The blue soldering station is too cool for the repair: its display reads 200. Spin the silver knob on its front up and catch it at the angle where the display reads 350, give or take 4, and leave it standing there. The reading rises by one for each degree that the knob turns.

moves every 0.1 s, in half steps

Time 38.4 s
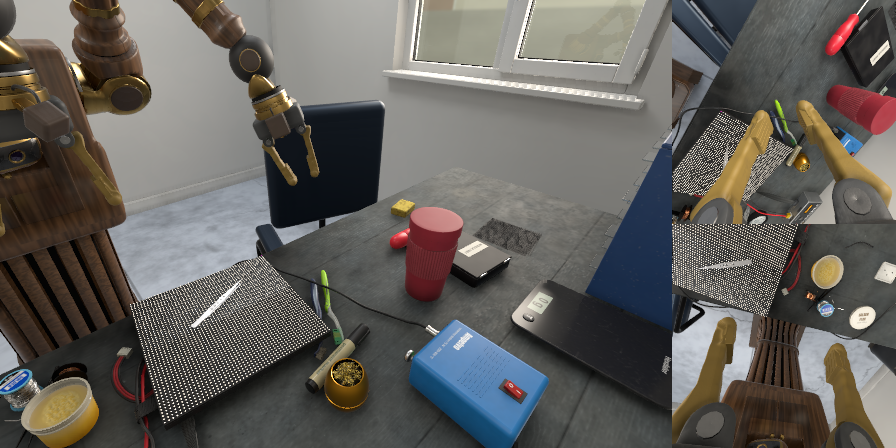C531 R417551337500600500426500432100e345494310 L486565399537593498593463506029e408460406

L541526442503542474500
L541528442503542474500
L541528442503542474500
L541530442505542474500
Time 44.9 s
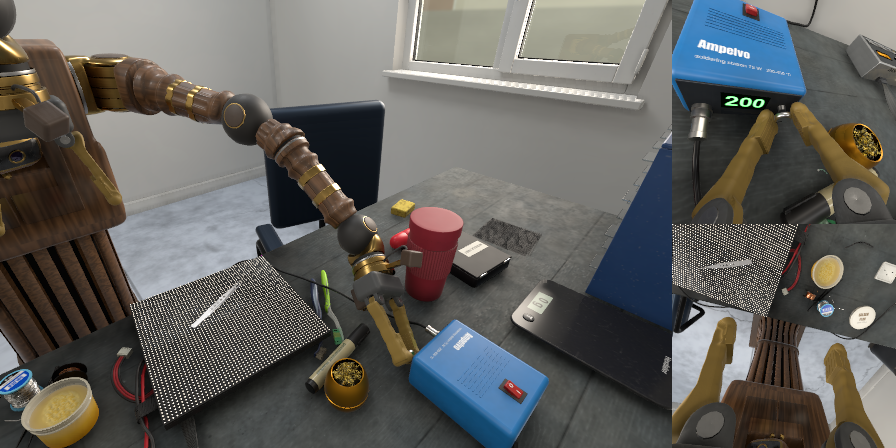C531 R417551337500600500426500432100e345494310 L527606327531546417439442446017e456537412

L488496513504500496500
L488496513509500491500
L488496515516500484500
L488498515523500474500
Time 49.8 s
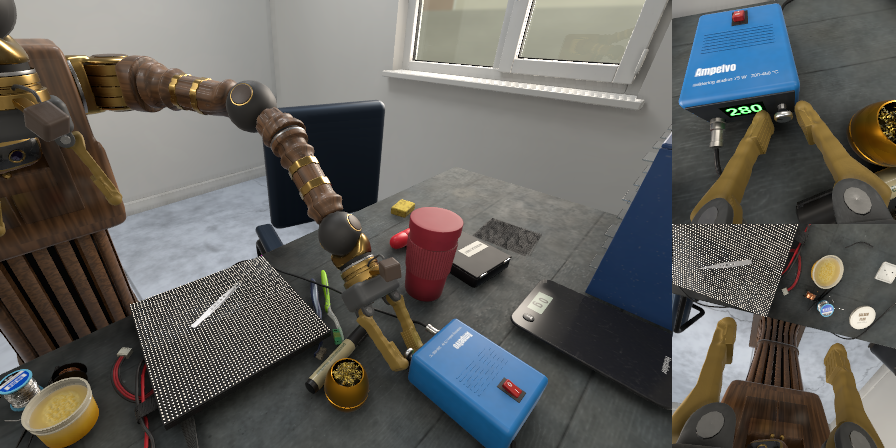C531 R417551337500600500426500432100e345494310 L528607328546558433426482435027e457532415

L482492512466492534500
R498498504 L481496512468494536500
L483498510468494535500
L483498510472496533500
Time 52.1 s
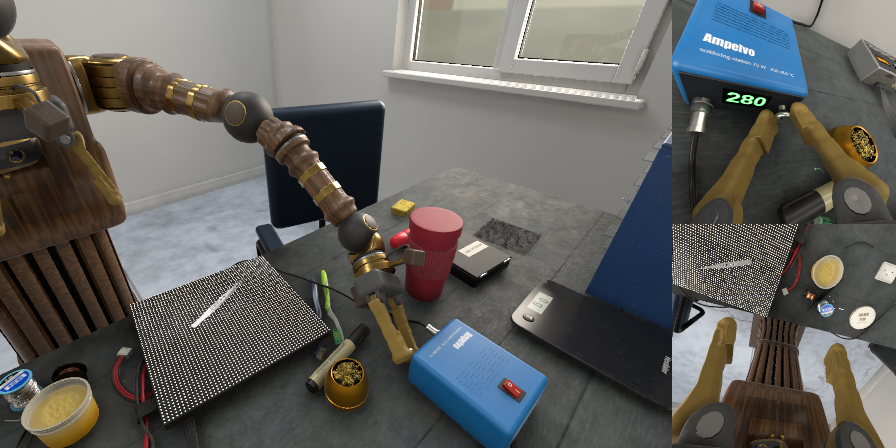C531 R417551337500600500426500432100e345494310 L527606328530547417444438445017e456536412

L488496513505498495500
L488496513509500489500
L488498513516500482500
L488498515523500474500
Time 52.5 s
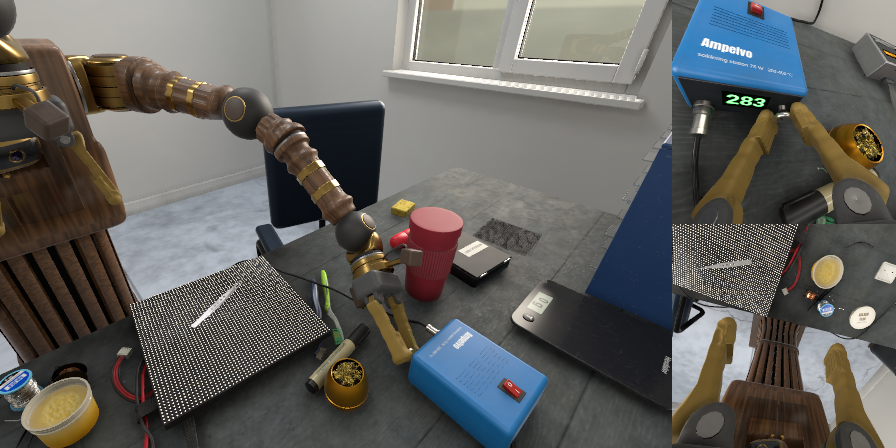C531 R417551337500600500426500432100e345494310 L527606328533550420440445441017e456535412

L488500515528500469500
L486500515532500465500
L484502516532502465500
L480504514532502467500e501524506
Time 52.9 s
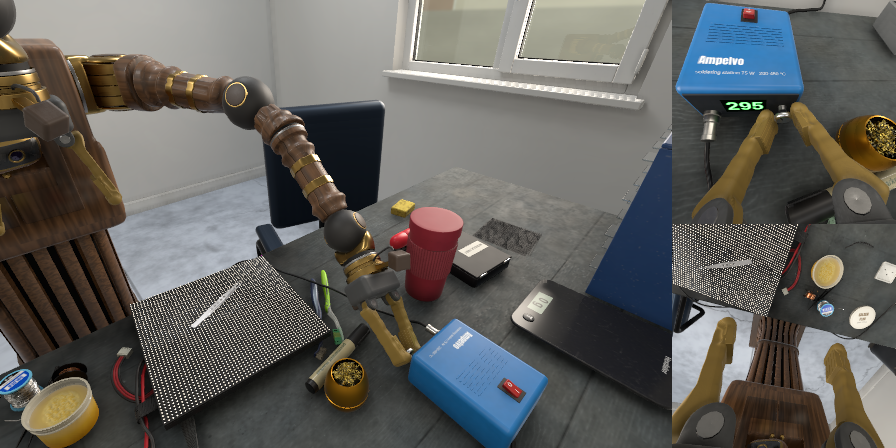C531 R417551337500600500426500432100e345494310 L527606328542555428433466434017e457530413

L474508513530504469500e505548527
L478506514528502471500e505566525
L482506514523500473500
L486506513524500471500
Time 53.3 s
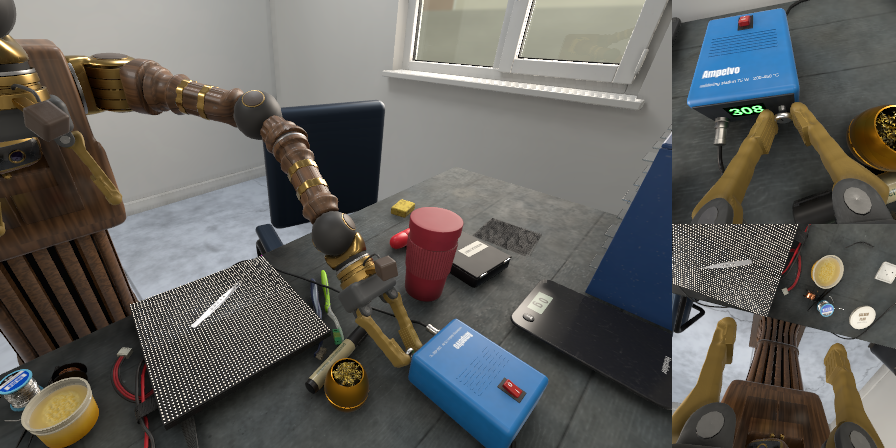C531 R417551337500600500426500432100e345494310 L528606328553558438428491431017e459538421

L488504513528500469500
L491504511530500467500
L491504511532500465500
L493502511532500465500
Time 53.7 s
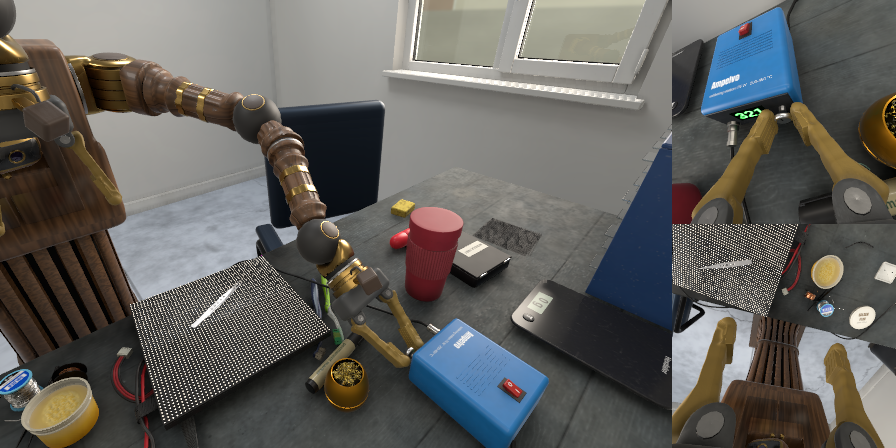C531 R417551337500600500426500432100e345494310 L528606329563556446429513431017e458540421

L493502509534500466500e476522443
L493502509534500466500
L493500509534500466500
L493500507530500469500
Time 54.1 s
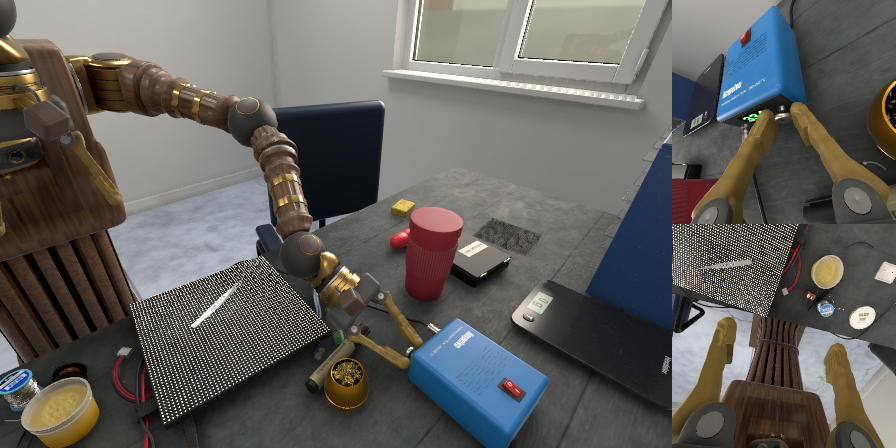C531 R417551337500600500426500432100e345494310 L528605329574551457435540436017e457540416

L493500507525500475500
L493500507518500484500
hold
hold
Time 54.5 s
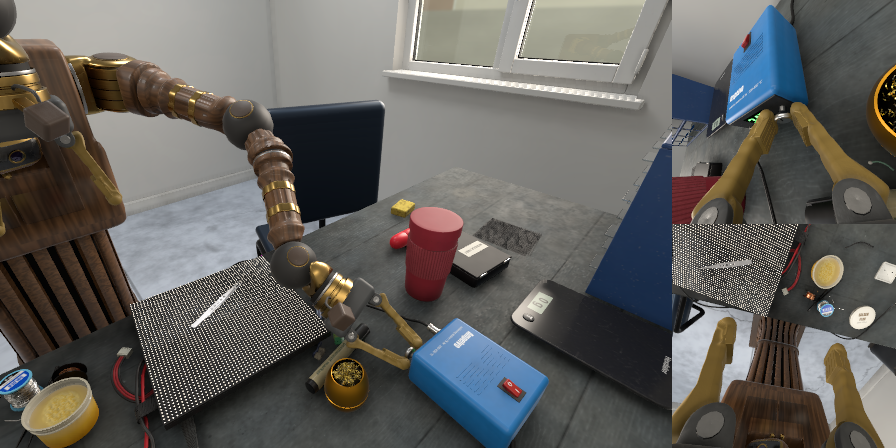C531 R417551337500600500426500432100e345494310 L529605329581546463441555441017e455540413

hold
L493500505500502500510
hold
hold
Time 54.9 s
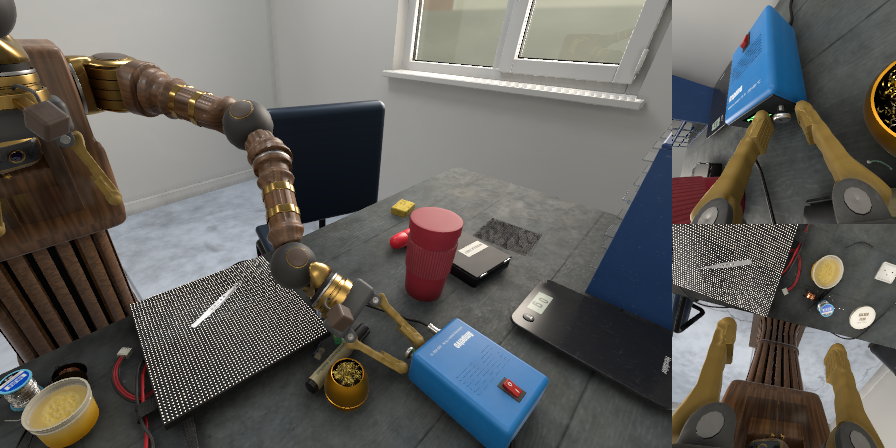C531 R417551337500600500426500432100e345494310 L528606329580546462441555441027e455540413

hold
L491496507
L482490512
L471480521498500504500
L456466531493502511500
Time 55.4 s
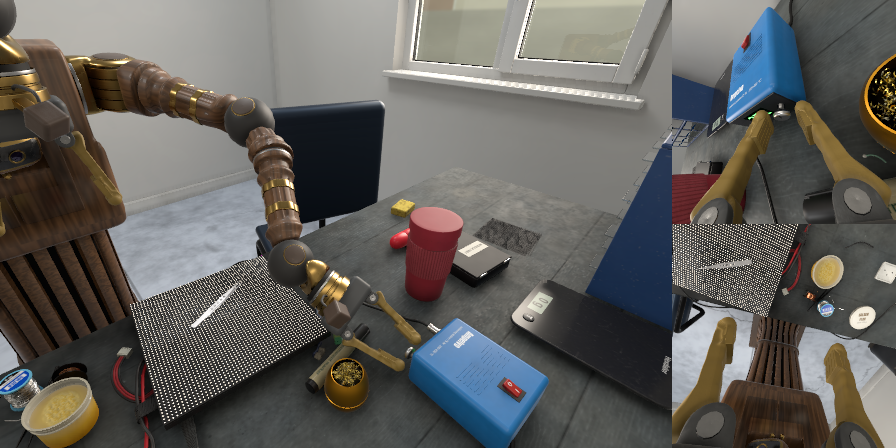C531 R417551337500600500426500432100e345494310 L527604330580546462440555441027e456539415

L447454540486504518500
L446446546479506526500e523472575
L452446547474506531500e519478577
L462450546472506533500e514484572
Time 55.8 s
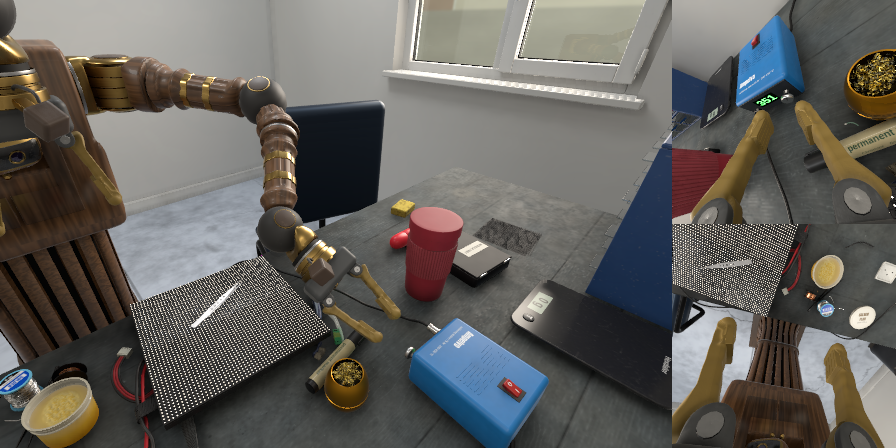C531 R417551337500600500426500432100e345494310 L519598336574550456434543438027e461532430

L471456541470506533500
L478462534474506529500
L485472526479506526500
L490480515
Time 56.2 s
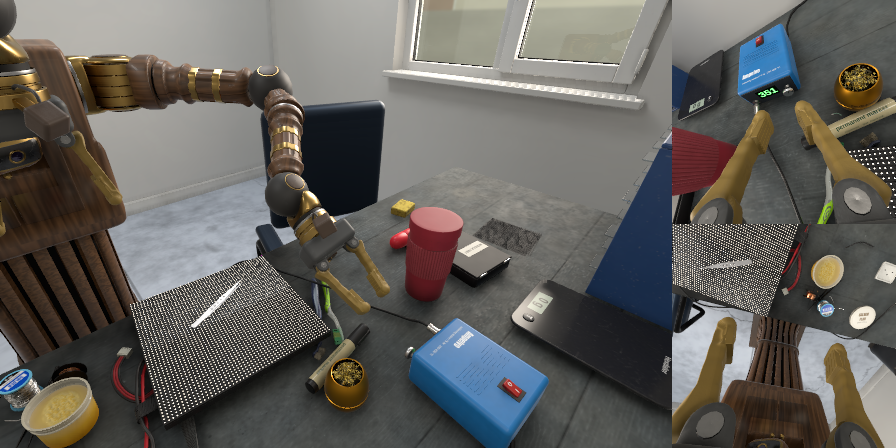C531 R417551337500600500426500432100e345494310 L515590342562555445426519436027e462528443

hold
hold
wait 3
L496500504
L498502504
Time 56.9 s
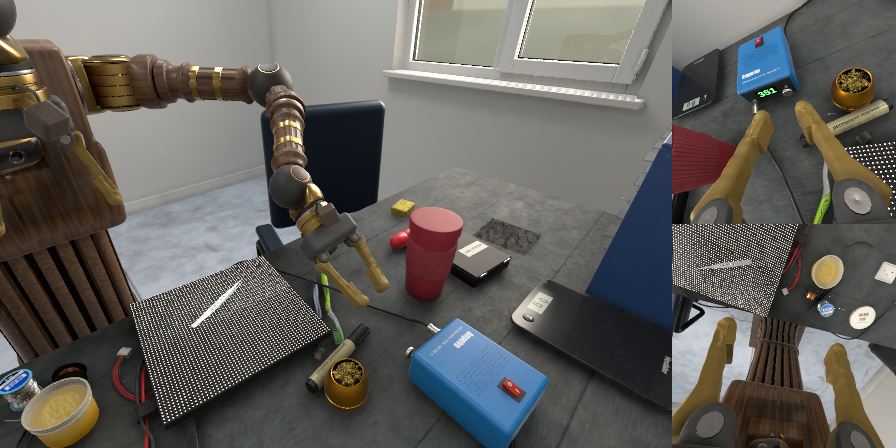C531 R417551337500600500426500432100e345494310 L515589343560556443425515436027e462528445

hold
L498502504
hold
L496500504
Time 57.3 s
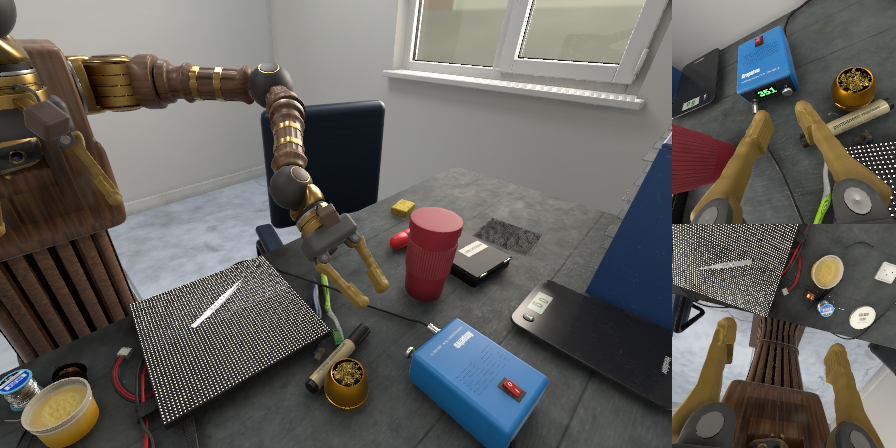C531 R417551337500600500426500432100e345494310 L515589343560556443425515436027e462528445

hold
hold
hold
hold
